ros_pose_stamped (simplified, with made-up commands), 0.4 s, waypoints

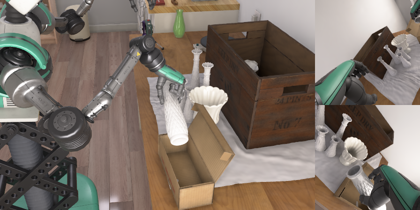R 524 -275 244, -8 -14 -99, 100 0 -8, 25, tips 16 19 124, 15 74 125, 6 45 63, -10 43 56, -22 42 51. L 537 276 382, 28 -8 -96, -78 56 -27, 63, tips 15 -8 124, 21 -85 126, 4 -86 125, -12 -86 122, -28 -88 109. Camera 274 -1199 858, 18 81 -55, 98 -22 0
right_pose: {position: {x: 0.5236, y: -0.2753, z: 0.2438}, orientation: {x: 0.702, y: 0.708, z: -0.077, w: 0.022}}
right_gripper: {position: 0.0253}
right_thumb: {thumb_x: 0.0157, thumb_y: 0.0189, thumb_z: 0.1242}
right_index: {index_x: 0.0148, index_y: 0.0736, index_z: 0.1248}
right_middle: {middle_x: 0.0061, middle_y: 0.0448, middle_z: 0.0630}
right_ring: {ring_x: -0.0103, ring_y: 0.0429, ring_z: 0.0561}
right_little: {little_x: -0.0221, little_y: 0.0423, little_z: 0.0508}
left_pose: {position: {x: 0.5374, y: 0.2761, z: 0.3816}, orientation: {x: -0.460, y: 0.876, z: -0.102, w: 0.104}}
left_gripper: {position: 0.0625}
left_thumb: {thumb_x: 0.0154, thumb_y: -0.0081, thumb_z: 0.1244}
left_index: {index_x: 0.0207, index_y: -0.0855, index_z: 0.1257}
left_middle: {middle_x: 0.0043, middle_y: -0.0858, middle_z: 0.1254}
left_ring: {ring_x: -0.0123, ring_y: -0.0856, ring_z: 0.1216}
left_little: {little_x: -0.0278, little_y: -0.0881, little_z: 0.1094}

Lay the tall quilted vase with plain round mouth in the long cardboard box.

right_pose: {position: {x: 0.5339, y: -0.3510, z: 0.2038}, orientation: {x: 0.678, y: 0.712, z: -0.162, w: 0.079}}
right_gripper: {position: 0.0100}
right_thumb: {thumb_x: 0.0191, thumb_y: 0.0608, thumb_z: 0.1082}
right_index: {index_x: 0.0222, index_y: 0.0278, index_z: 0.1036}
right_middle: {middle_x: 0.0061, middle_y: 0.0448, middle_z: 0.0629}
right_ring: {ring_x: -0.0106, ring_y: 0.0424, ring_z: 0.0559}
right_little: {little_x: -0.0217, little_y: 0.0423, little_z: 0.0507}
left_pose: {position: {x: 0.5373, y: 0.2763, z: 0.3815}, orientation: {x: -0.460, y: 0.876, z: -0.102, w: 0.104}}
left_gripper: {position: 0.0628}
left_thumb: {thumb_x: 0.0147, thumb_y: -0.0074, thumb_z: 0.1241}
left_index: {index_x: 0.0207, index_y: -0.0863, index_z: 0.1256}
left_middle: {middle_x: 0.0044, middle_y: -0.0858, middle_z: 0.1254}
left_ring: {ring_x: -0.0123, ring_y: -0.0858, ring_z: 0.1216}
left_little: {little_x: -0.0270, little_y: -0.0881, little_z: 0.1094}
